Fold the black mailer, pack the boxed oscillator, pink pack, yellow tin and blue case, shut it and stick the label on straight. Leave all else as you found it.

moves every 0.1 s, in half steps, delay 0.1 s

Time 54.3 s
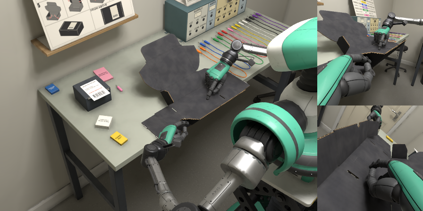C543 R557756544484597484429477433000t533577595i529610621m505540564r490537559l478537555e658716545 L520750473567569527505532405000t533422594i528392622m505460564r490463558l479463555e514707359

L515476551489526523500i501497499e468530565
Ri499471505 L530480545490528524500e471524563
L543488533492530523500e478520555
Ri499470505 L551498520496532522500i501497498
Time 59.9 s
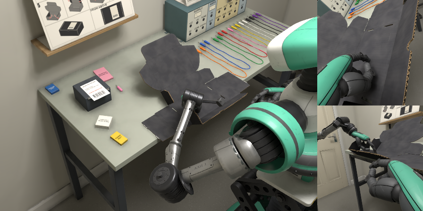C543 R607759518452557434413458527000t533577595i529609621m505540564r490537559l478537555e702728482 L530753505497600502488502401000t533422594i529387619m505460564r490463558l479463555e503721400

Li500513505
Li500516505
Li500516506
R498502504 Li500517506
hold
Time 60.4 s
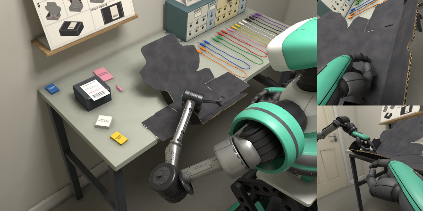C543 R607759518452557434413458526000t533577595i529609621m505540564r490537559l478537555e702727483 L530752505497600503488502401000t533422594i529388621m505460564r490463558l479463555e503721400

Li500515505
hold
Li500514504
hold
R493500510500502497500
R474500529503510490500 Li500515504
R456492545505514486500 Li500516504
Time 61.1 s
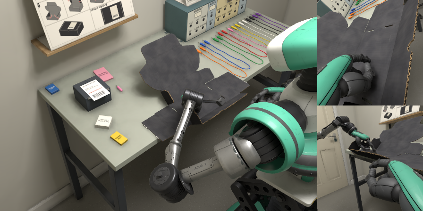C543 R607759519452558434413458527000t533577595i529609621m505540564r490537559l478537555e702728483 L530752505497600503488502401000t533422594i529388621m505460564r490463558l479463555e503721401

R449474549506512488500
R450458544509502489500 Li499518504
R448454538512492486500
R446456527515482484500e484472608 Li499518505
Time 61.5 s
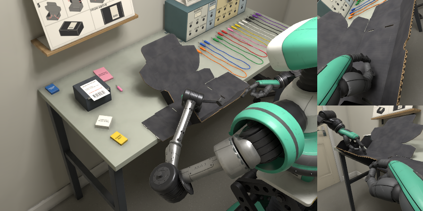C543 R598755528453564439412465530000t533577595i529609621m505540564r490537559l478537555e700728493 L530752505497600503488502401000t533422594i529388621m505460564r490463558l479463555e503721401

R445464516517476483500i500501500 Li499518505
R447472502520474483500 Li499519505
R449482485519472486500
R454490471519470489500i501504499
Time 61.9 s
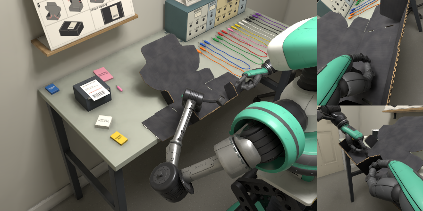C543 R588747531471576442405473513000t533577595i528607622m505540564r490537559l478537555e696722515 L530752505497600503488502401000t533422594i529389621m505460564r490463558l479463555e503720401

R463500463520470490500
R475510459518472494500i501503499 Li499519505
R487518462515478497500 Li499520506
R495520469509486499500i501501499
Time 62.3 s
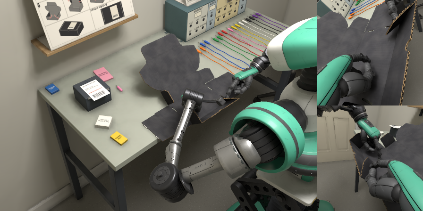C543 R581747525488585449403480489000t533577595i529611621m505540564r490537559l478537555e688720526 L530752505497600503488502401000t533422594i529389621m505460564r490463558l479463555e503720401

R498512484504494499500
R501500502503498500500i501499500
R504480522
R510464535i500498501
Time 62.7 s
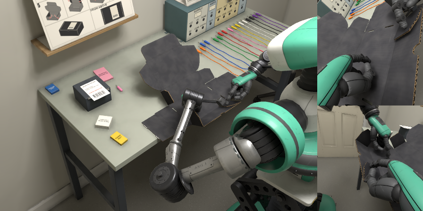C543 R581750521492587452403481482000t533577595i529612620m505540564r490537559l478537555e687720527 L530752505497600503488503401000t533422594i529390621m505460564r490463558l479463555e503720401

R521458542
R526462543i499498501 Li499519505
R525464548498502504500
R509468557497506510500
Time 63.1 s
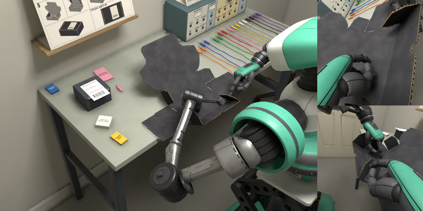C543 R585742528491588452404481482000t533577595i529611621m505540564r490537559l478537555e689717528 L530752505497600503488503401000t533422594i529390621m505460564r490463558l479463555e503720401

R487476567497512512500e487504509
R469486577498512514500
R473504586499508513500 Li500519504
R484518593501502509500
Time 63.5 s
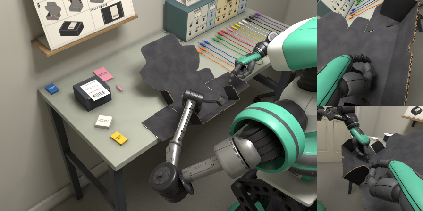C543 R583737541481586452404473489000t533577595i529610621m505540564r490537559l478537555e686717530 L530752505497600503488503401000t533422594i529389621m505460564r490463558l479463555e503721401

R489524597502500506500
R489524597505500506500 Li499520504
R490524596505500506500
R488526593504500505500 Li499520505
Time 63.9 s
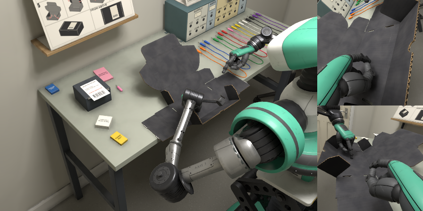C543 R581740561475585453406467489000t533577595i529610621m505540564r490537559l478537555e676721534 L530752505497600503488503401000t533422594i529390621m505460564r490463558l479463555e503721401

R479534590504502505500 Li499521505
R465542575
R450552546
R443556514503500500500
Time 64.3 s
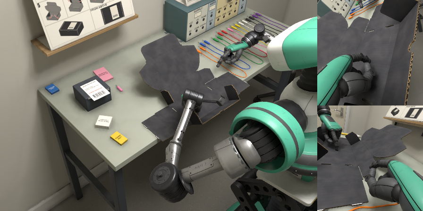C543 R577747578472584454408463490000t533577595i529610621m505540564r490537559l478537555e661722540 L530752505497600503488502401000t533422594i529390621m505460564r490463558l479463555e503721401

R448550479 Li498522505
R467530457502504499500
R493500443499510496500 Li498520504
R514476438498514494500i503503499e587506474
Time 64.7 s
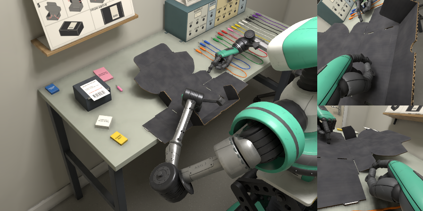C543 R568755577471584455408463490000t533577595i526607622m505540564r490537559l478537555e654725539 L530752505497600503488503401000t533422594i528396623m505460564r490463558l479463555e503720400

R519462437499518496500
R505466432499518498500 Li499516504
R487472431498516501500 Li499515504
R467480437498512501500 Li500514504
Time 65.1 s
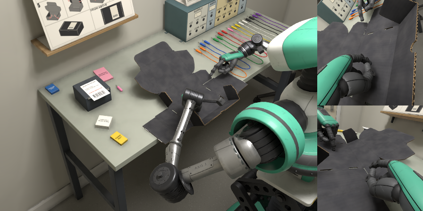C543 R570750564468585458406466501000t533577595i529610621m505540564r490537559l478537555e670726534 L530752505497600504487503401000t533422594i528395623m505460564r490463558l479463555e503721400

R448494452499508498500 Li500512503
R435504468499506498500
R432516485 Li500512503
R438522500
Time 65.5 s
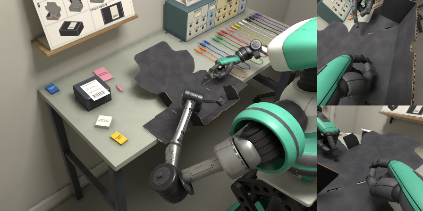C543 R561748553466585460406466507000t533577595i529610621m505540564r490537559l478537555e671727532 L530752505497600503487503401000t533422594i528394623m505460564r490463558l479463555e503720400

R453526510 Li500511503
R468522511
Li500510503
R502498503
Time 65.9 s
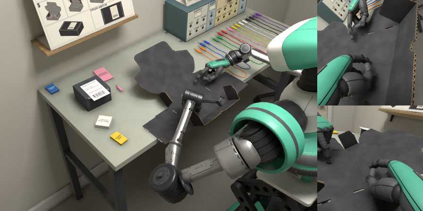C543 R551752554466585460406466508000t533577595i529610621m505540564r490537559l478537555e661731533 L530752505497600504487503401000t533422594i529394623m505460564r490463558l479463555e502720400

R525476504
R541462509 Li500507502
R548456522 Li500506501
R538458525497494500500
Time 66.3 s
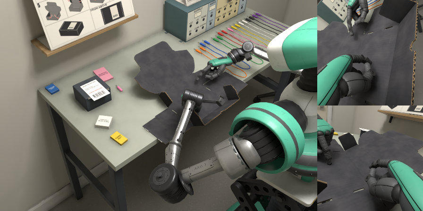C543 R555748554466585460406466508000t533577595i529610621m505540564r490537559l478537555e665729533 L530752505497600504487503401000t533422594i529394623m505460564r490463558l479463555e502720400

R514464509490484500500 Li500508502
R490468490484474499500 Li500506502
R472474471483470497500
R463476463482468496500 Li500505501
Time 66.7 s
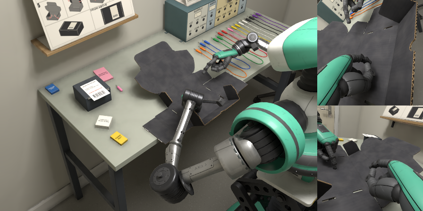C543 R559740555470583453406466501000t533577595i529610621m505540564r490537559l478537555e664726536 L530752505497600503487503401000t533422594i528393622m505460564r490463558l479463555e502720400

R459480458480468497500 Li500505501
R459478458480468497500 Li501504501
R461480457482468499500 Li500505502
R466482463486472498500
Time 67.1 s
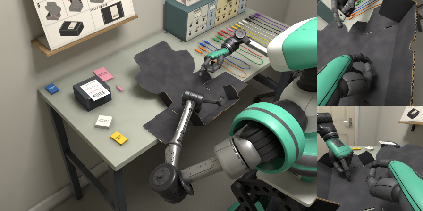C543 R552735546484576437407467484000t533577595i529610621m505540564r490537559l478537555e650726539 L530752504497600503487503401000t533422594i528392622m505460564r490463558l479463555e502720400

R480492480492484499500
Li500504502
hold
Li501503501
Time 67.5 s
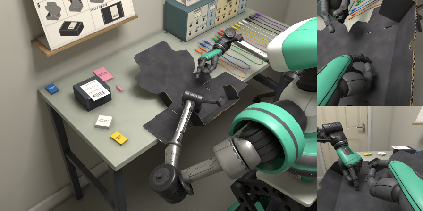C543 R548732540493572431409466474000t533577595i529610621m505540564r490537559l478537555e641726539 L530752504497600503487503401000t533422594i529392622m505460564r490463558l479463555e502720400

R498502504
Li501502501
Li501502501
R497504507
Li500502501
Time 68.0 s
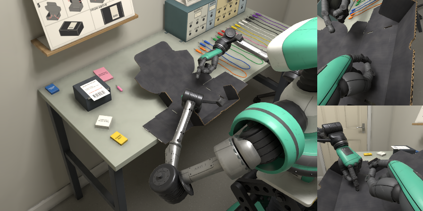C543 R548732540493572431409466475000t533577595i529610621m505540564r490537559l478537555e641726539 L530752504497600503487503401000t533422594i529391622m505460564r490463558l479463555e502720400

hold
Li500501500
hold
Li501501500
Rt503502500i500504498m500499503
Rt513508498i499513494m500500526r500498513l501499503
Rt519515492i498525484m499534558r498511545l499500523
